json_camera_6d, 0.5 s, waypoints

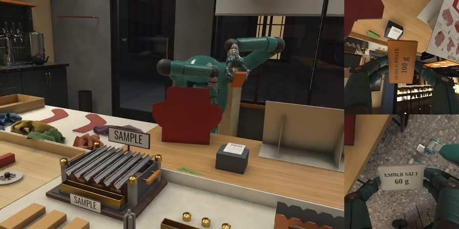R 239 -28 1740, -4 96 27, -31 -27 91, 85, tips 0 -51 146, 12 51 147, -12 51 147. L 324 -179 1374, 2 82 -57, 100 2 7, 51, tips 0 34 145, 12 -34 147, -12 -34 146. Base. Camera 530, 4 -96 -26
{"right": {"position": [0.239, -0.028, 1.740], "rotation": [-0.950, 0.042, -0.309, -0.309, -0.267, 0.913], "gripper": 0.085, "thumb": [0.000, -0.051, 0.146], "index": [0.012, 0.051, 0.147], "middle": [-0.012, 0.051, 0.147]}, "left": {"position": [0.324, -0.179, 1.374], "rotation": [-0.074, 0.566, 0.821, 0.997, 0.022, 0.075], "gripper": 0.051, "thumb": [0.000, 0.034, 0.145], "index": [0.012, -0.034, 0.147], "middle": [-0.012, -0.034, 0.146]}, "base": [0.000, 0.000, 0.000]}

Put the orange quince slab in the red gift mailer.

{"right": {"position": [0.239, -0.028, 1.740], "rotation": [-0.950, 0.043, -0.309, -0.309, -0.267, 0.913], "gripper": 0.070, "thumb": [0.000, -0.037, 0.145], "index": [0.012, 0.041, 0.147], "middle": [-0.012, 0.040, 0.147]}, "left": {"position": [0.324, -0.179, 1.373], "rotation": [-0.074, 0.565, 0.822, 0.997, 0.021, 0.075], "gripper": 0.036, "thumb": [0.000, 0.021, 0.143], "index": [0.012, -0.023, 0.145], "middle": [-0.012, -0.024, 0.145]}, "base": [-0.017, -0.051, 0.062]}
